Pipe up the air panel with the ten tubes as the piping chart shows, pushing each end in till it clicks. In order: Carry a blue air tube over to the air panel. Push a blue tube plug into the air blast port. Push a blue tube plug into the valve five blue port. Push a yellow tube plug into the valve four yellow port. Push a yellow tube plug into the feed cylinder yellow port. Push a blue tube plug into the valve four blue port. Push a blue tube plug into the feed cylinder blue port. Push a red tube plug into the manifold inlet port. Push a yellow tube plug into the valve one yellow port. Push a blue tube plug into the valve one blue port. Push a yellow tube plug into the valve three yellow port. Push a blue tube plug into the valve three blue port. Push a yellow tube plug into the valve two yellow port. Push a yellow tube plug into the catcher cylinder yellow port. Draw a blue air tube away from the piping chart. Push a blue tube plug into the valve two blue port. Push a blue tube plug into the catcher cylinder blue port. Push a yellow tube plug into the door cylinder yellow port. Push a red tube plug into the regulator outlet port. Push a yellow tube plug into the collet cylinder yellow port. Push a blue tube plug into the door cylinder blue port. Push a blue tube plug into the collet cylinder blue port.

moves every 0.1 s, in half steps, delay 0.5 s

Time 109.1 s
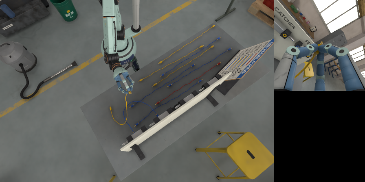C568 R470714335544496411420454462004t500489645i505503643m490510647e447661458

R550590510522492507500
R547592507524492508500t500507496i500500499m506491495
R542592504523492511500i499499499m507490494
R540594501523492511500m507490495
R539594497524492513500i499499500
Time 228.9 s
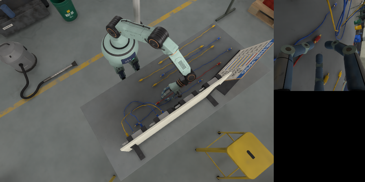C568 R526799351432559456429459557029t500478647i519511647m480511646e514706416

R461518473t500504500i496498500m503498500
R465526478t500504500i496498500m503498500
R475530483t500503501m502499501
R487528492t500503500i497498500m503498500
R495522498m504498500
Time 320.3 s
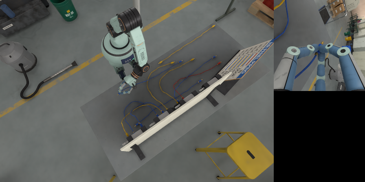C568 R445776356434545440425455549006t500490644i506504643m491512646e475665415

R572490500502464499500t500506497i498498499m506494496
R570498501504464499500t500508496m507493496
R568504501504464499500t500507496i496498497
R566508500506464498500t500508496m507493496
R565512498506464498500i495498497m507492496
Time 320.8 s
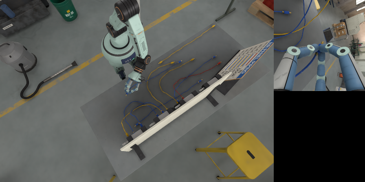C568 R463765353456543421414455523006t500490644i507503643m490512646e473657426

R563514497506464498500
R560516496508464499500
R559518494508464499500
R556518491508464499500i497497498
R555520487506464500500
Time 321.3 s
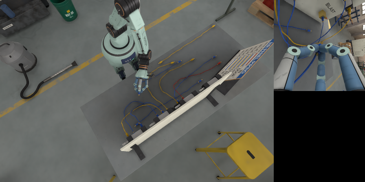C568 R483765353484545412411455492005t500491644i506503643m491512646e473655430

R553522481506464500500
R553524477507464502500
R553528471507464502500
R552530462506464500500i498498499
R552534450507470502500
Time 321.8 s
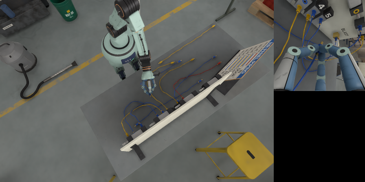C568 R500769351513551415419456461005t500491644i506503643m491513646e473656428

R552534442505478502500
R542528445505488502500
R527520457
R513510476i499498499m508493495
Rt500506497i500498500m506494496
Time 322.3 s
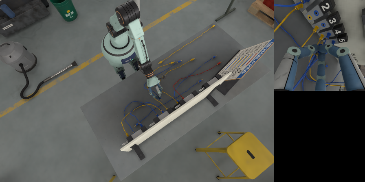C568 R516776344539555426437458435005t500491644i506503643m491513646e473661420

Rt500504498i502499501m504494497
R500500500i499499499
Rt500504498i498500499m503493498
hold
Rt500505498i498499499m505493497
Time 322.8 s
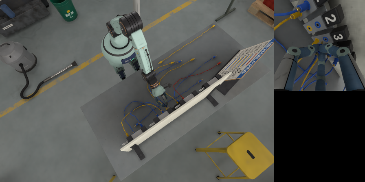C568 R525782333545559433444459428005t500491644i506503643m491513646e477670411

R502502499497508497500t500504498m505493497
R504504499494516494500t500503499i500500501m503494498
R506506500492518494500t500504498i499499500m504494497
R506506498490518495500t500506497i498499499m506493496
Rt500505497i499499499m504494497
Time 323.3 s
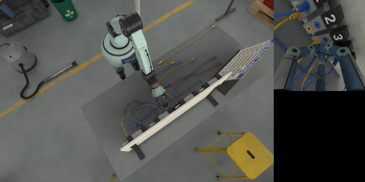C568 R525782332545559432444459428006t500491645i506504643m490512647e477670411

R500500500497504499500t500506497m506493497
Rt500507497i498498499m506493496
hold
hold
R504496499501498502500t500506496i497499498
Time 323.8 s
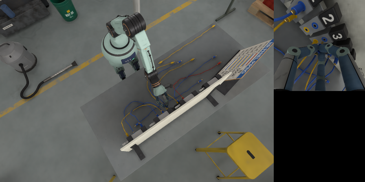C568 R526783332538553424434458437005t500490645i506503644m491512646e481672411

R505494496503496501500
R506496492
R504500492500498500500
R502502495
R501502496
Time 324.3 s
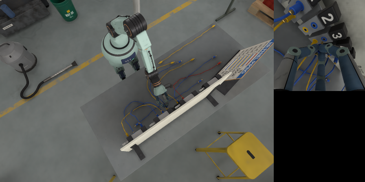C568 R526783332537552423433458439005t500491645i506503644m491512646e482673411

R501502496i498498499
R501502496
R501502496
R501500497
R503500497
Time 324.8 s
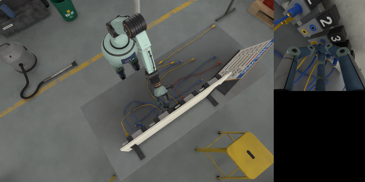C568 R527782330539553424435458437005t500491644i506503643m491512646e481673411

R503500497
R503500497
R502500495i497498498
R504500494t500508496i495498497m507492495
R504502494t500509495i494497496m509491494
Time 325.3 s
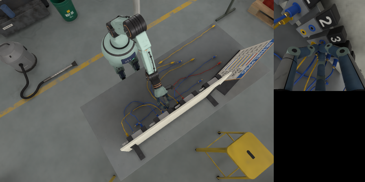C568 R528783329539553424435458437005t500491644i506503643m491512646e481673410

R504502494t500510495
hold
Rt500502500i499498500m503491497
Rt500502499i498497498m505491496
Rt500504498i496497497m506490495
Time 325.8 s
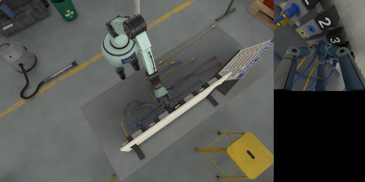C568 R528783329539553424435458437004t500491644i506503643m491512646e482673410

Rt500506497i494496496m508490494
hold
Rt500505497m508492494
Rt500502499i499499499m504494497
Rt500494501i506503502m497498500
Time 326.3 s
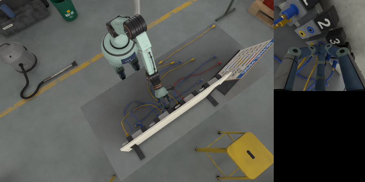C568 R528783328539553424434458437001t500492644i505503643m493509645e482674410

Rt500490502i511506504m491501502
Rt500489502m490502502
Rm490501502
R500500500497500499500t500498501i503502501m492500501
R498502501489496493500m497499500
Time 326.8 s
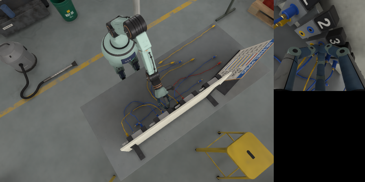C568 R528783328539553424434458437001t500492644i505503643m494509645e482674410

R494506502481494488500m501499500
R493510505475492483500
R495510504473492484500
R495510504471492485500
R495510504471492483500
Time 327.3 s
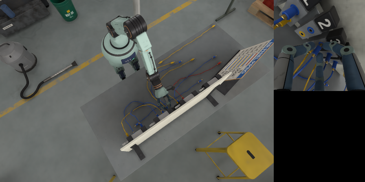C568 R529783328539552424434458438023t500481646i515509646m482510647e482674410

R495510504473492484500
R495508504478492485500
R496504501486496490500
R498502501
hold
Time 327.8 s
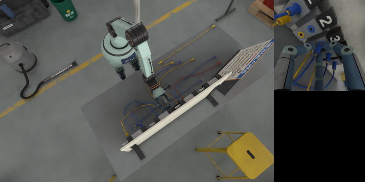C568 R527784328549529418433452443022t500481647i516509647m483509647e484684402

hold
R499502498t500506500i496498500m505498500
R499504498
Rt500506500i496497500m505497500
Rt500506500i496497500m505497500
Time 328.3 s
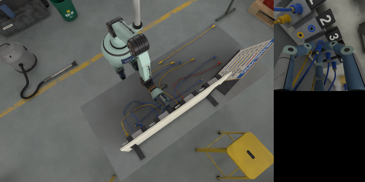C568 R527785329555510417431450448022t500481647i516509647m483509647e485694396

R501496497t500504500i496497500m505497500
R502492495t500500499i498499500m500500499
R506494492t500511494i488493493m513492492
R510498486t500520488i477487483m525486482
R511500483t500527483i470483474m532481473
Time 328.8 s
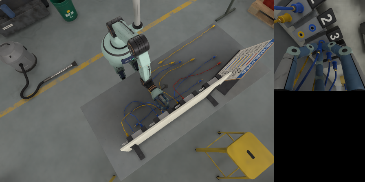C568 R527786329555510417431450448012t500487647i512507647m488507647e485695396

R511500483
R511500483t500525484i471484476m531482474
R511500483
hold
hold
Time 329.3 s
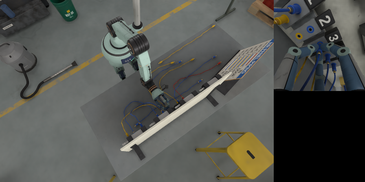C568 R528785327555510417431450448007t500490646i510506646m489506646e485694396

hold
R501500496
R497498503t500519489i477487484m525487483
R497500503t500507497i492495496m509495496
Rt500499500i501500500m499500500
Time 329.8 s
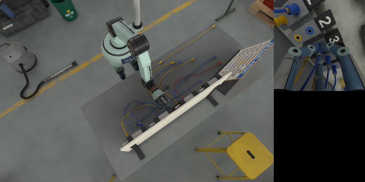C568 R529785326555511417431450448006t500490646i509505645m489506646e485695396

Rt500497500i502501500m497501500
Rt500497499i502502499m497501499
hold
Rm500500499
hold
R499498503t500493501i506503501m495503501
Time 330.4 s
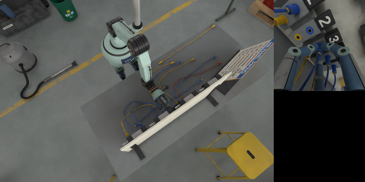C568 R528785326555510417431450448010t500488647i511506647m488507647e485694396

R489492517t500492501m494504501
R480484533i506503501
R476472553498506501500t500497500
R478462569497512499500
R488460587497520499500
R498466596497528499500
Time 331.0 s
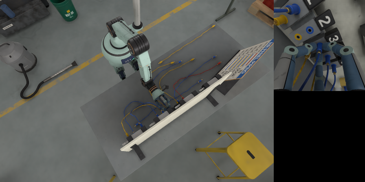C568 R528784327555510417431450448019t500482646i515509646m484508646e485694396

R507474604495534498500
R511480602493536498500
R515484603496538499500
R516488598498538501500
R517492596500538500500
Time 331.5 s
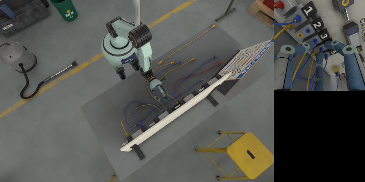C568 R522776345545509411425450456029t500478647i520511647m480511647e488685404

R517496591500540500500
R518498587504540501500
R518500587506538500500
R517504585510538499500
R518506581512538498500
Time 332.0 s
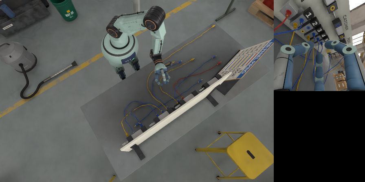C568 R525772372515507401415450483029t500478647i520511647m480511647e508681430

R517506579514536497500
R516510577516534497500
R516512577517534494500
R518514574518532491500
R517516572518532490500
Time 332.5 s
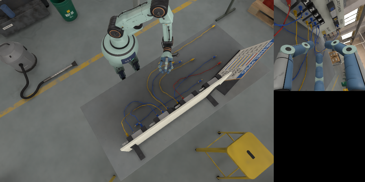C568 R528772395481513403414451510029t500478647i520511647m480511647e517681453

R516520575519532489500
R515524573519532489500
R515530573519530487500
R514540571518530485500
R514548569517530483500
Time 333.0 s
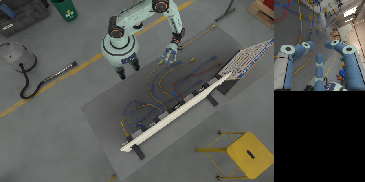C568 R532775416455528415417452528029t500478647i520511647m480511647e519681464

R509562561517528483500
R504570547514524485500
R498562524509516488500
R493546505506508494500
R496526499
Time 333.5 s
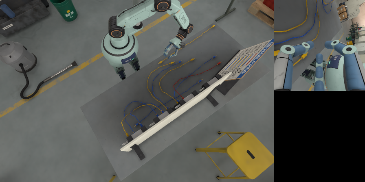C568 R536784436439547437421456543029t500478647i520511647m480511647e521685469

hold
hold
R500500500
R497502499
R488504491
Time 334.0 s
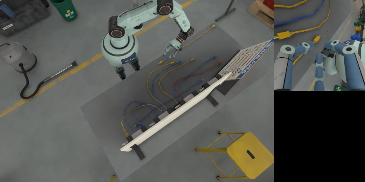C568 R536799445435558451424459551029t500478647i520511647m480511647e525692469

R479508482500502500500
R468516475500504500500
R465524472500506500500
R469532477
R478536485500502500500
R488534489
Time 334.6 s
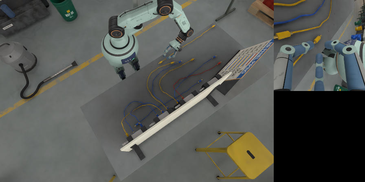C568 R535799444435558451424459551029t500478647i520511647m480511647e526692469

R496526495t500506500i495497500m505497500
R497520499t500509501i489494500m509493500
R496518501t500500502i496498499m501496500
R498514501t500496501i495497497m500495498
R496514501t500497500i494497495m503492496
